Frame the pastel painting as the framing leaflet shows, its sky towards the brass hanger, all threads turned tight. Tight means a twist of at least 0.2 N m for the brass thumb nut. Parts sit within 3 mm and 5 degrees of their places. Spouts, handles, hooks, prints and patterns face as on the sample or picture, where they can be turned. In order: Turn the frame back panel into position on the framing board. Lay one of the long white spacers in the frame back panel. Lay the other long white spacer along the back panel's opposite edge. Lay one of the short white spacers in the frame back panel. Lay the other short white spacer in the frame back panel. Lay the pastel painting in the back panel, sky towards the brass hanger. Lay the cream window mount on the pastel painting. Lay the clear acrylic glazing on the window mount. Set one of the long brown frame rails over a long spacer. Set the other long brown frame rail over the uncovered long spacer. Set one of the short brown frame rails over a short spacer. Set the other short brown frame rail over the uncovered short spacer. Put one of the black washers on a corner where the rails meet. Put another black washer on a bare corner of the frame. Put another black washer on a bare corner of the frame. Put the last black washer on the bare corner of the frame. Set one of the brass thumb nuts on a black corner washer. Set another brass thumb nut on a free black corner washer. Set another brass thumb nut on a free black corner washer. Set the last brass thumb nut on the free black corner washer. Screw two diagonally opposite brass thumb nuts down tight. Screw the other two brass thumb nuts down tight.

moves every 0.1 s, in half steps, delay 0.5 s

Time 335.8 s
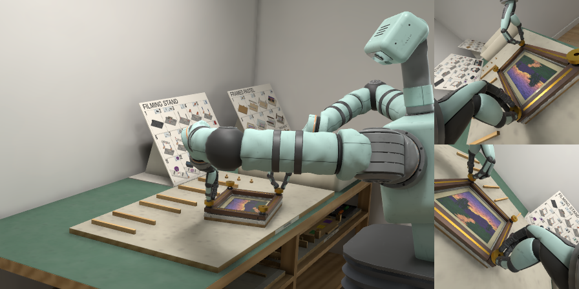C512 R550622690501600500412501548007t513529605i520548605m505549605e626557729 L499622654499600499468498405008t513471604i520451605m505450605e508568562

R503494497498410501500i500499500m500499500 L503494497501410502500e483492422
R505494496498394501500i500497499 L505494496501396502500
R506496498500392503500e588508522 L503494497503394500500
R504498499498394501500 L502498499502396499500
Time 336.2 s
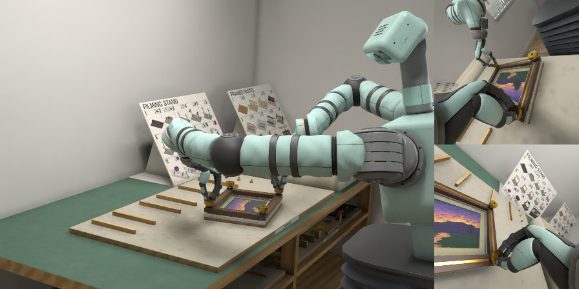C512 R550621690501600500448500586010t513528605i520551606m505551605e609553722 L499622654500600499425500434008t513471604i520450605m505450605e511574575

R502498499498398501500 L500498500502398499500
R498498501498402501500 L500498500503402500500
R498496501498406501500 L502498499501404502500
R499494498498402501500e487534503 L502496499500400500500
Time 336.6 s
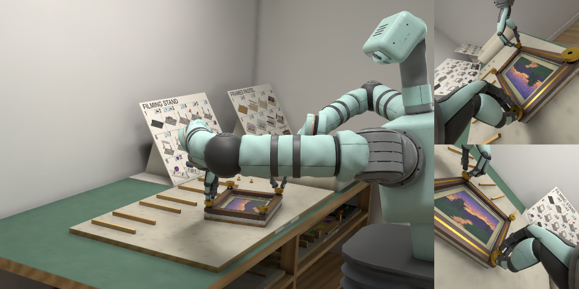C512 R550621690502600500407501536009t513529605i520551606m505550606e624557728 L499621653499600499481498402008t513471604i520450605m505450605e508571562

R500496497498396501500 L500496500501396502500
R502498496497392500500 L500498500501394502500
R502496496497396500500 L499496498498396501500
R500496494498430501500 L500496497498428501500
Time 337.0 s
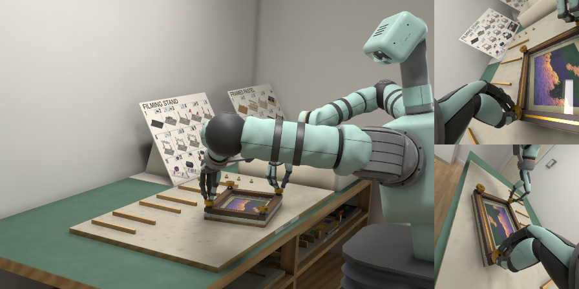C512 R550621690502600501408502462009t513529605i520550606m505550605e634556730 L499621653500600499553499415008t513471604i520450605m505450605e508560560

R500496494498472501500 L503494497498470501500
R502496496500494500500
L502496496
hold
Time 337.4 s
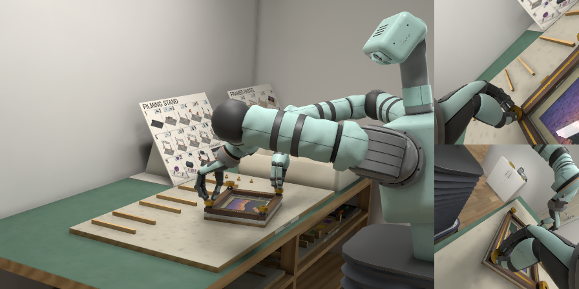C512 R550621690500600501461501408009t513529605i520550606m505550605e628564730 L499621654500600501597500478008t513471604i520450605m505450605e511555574

R500498497
R500500497 L502500499
R503506497 L503506497
R505508496502518499500 L502508496500516500500
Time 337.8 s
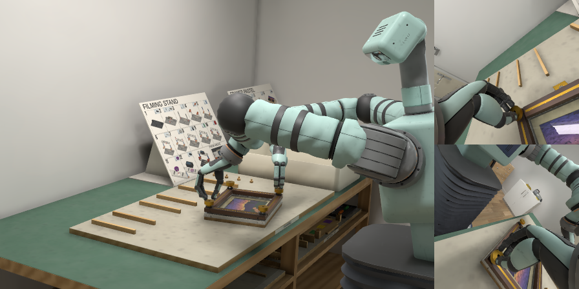C512 R550621690500600499483499401009t513529605i520550606m505550605e622567728 L499621654500600500600500500008t513471604i520450605m505450605e514553583

R503504497502558499500 L502506496500558500500
R502504499502592499500i500501500e554472511 L502506496499594498500e472530421
R502506499502606499500 L499506496499606498500i500501500
R501506502500606500500 L499506496502606499500
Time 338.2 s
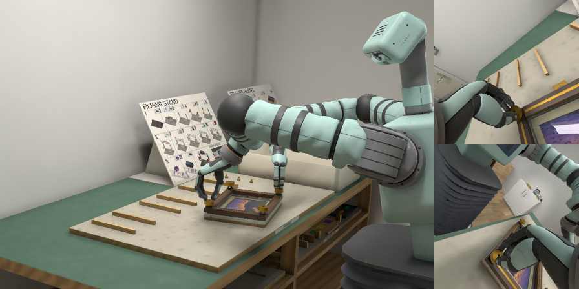C512 R550621690500600500483500402009t513529605i520550606m505550605e622567728 L499621654500600500600500500008t513471604i520450605m505450605e514553583

R503506500498600501500 L500506497502602499500
R504506499500594500500 L499506498500596500500
R503506497500594500500i500501501 L499506498497596500500m500501500
R502504499498596501500 L499506498498596501500
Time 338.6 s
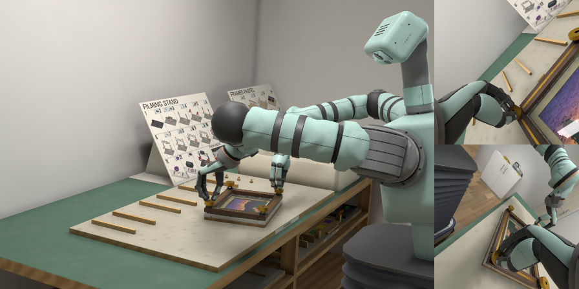C512 R550622690501600501438501422008t513528605i520549605m505550605e629564730 L499622654500600499588500453008t513470604i520450605m505450605e511556573

R502504499498602501500 L499506498500600500500
R500504500500606500500 L500504497500606500500i500500501
R500504500500608500500m501500500e402492471 L502504499500608500500m500499501
R502504499500604500500m501500500 L500504500500604500500
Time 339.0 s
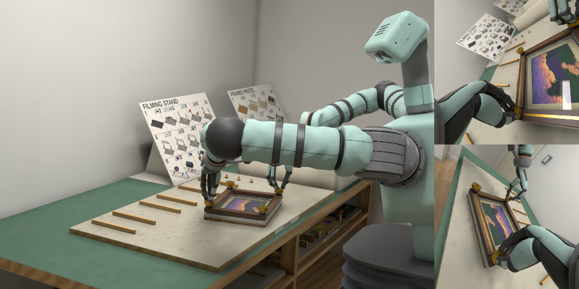C512 R550622690501600501401501485009t513529605i520550605m505550605e634557730 L499622653500600500532500405007t513471604i520450605m505450605e508562560

R502498499502570499500 L502500499500572500500m500499500
R502494499502524499500 L502494499500526500500
R504492499502470499500 L502494499498470501500i501499500
R506494498500422500500m499500500 L503494497498422501500e485482434
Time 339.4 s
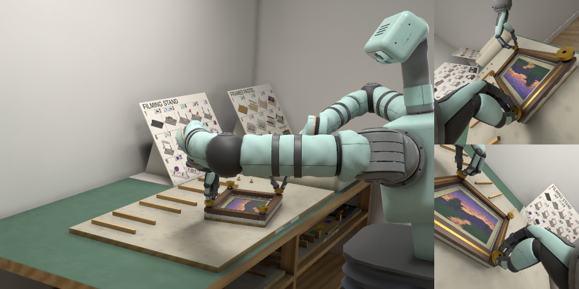C512 R550622690500600499419500559008t513529605i520549605m505550605e623559728 L499622653499600500457499410007t513471604i520451605m505451605e508571563

R506496498500398500500 L505494496501398502500i500499500
R504496499500392500500 L505496496501392502500
R502498499500396500500 L502498499500396500500
R498498501498400501500 L500498500502402499500
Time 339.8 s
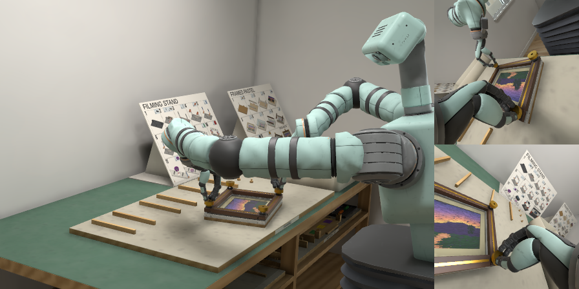C512 R550621690500600500446500584008t513529605i520550606m506549605e610555723 L499621654500600500427500432008t513471604i520451606m505450605e511575575

R498498501497402500500 L502498499503404500500
R500496500498406501500 L502498499501406502500
R500496500498406501500 L502496499501404502500
R498496501498400501500 L500496500501398502500e515474569
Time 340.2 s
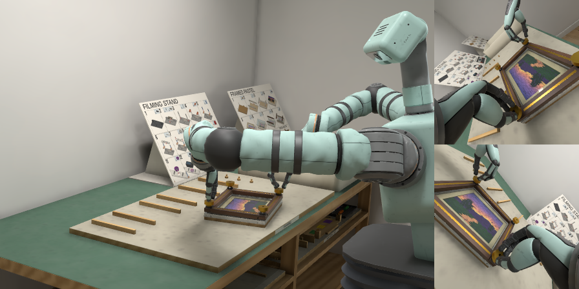C512 R551621689501600501403501525009t513529605i520550606m505550605e627559729 L499621653499600499493499400008t513471604i520450606m505450605e508568560

R499496498498394501500 L500496500500394500500
R500496494497392500500 L500496500500392500500
R500498494497410500500e433526486 L502500499498410501500
R502504496498452501500 L502504496498450501500
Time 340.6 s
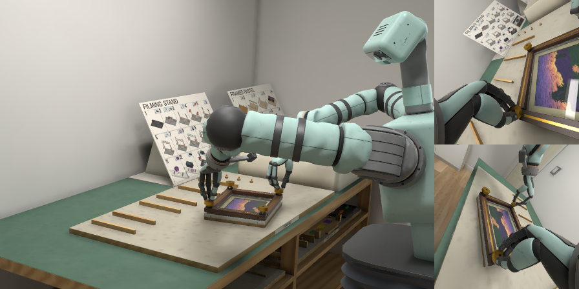C512 R551621690501600501411502454009t513529605i520550606m505550605e635558730 L499621653500600499561499421008t513471604i520450606m505450605e508557562

R502506496501502502500 L502506496498502501500
R502506496503556500500i500499500 L503506495498556501500
R502506499502594499500 L502506496499592498500e470528425
R500506500502606499500i500501500 L500506497497606497500i500501499
